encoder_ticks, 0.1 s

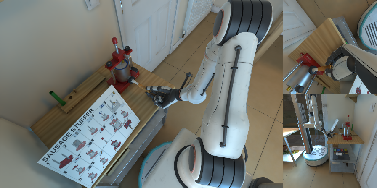R joints 60 45 132 85 59 -16, 474 -238 829, 95 32 -3, -2 -6 -100, 11, tips 22 50 176, 33 82 177, 9 83 177, -14 61 79, -31 60 72. Torso joints 571. Base. Camera 162 152 1614, 36 -37 -86, -77 -63 -5
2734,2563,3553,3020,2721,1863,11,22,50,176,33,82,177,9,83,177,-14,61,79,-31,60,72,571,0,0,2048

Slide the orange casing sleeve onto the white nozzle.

2717,2572,3535,3031,2728,1868,0,21,62,173,33,80,177,9,76,173,-15,60,79,-31,60,72,571,0,0,2048
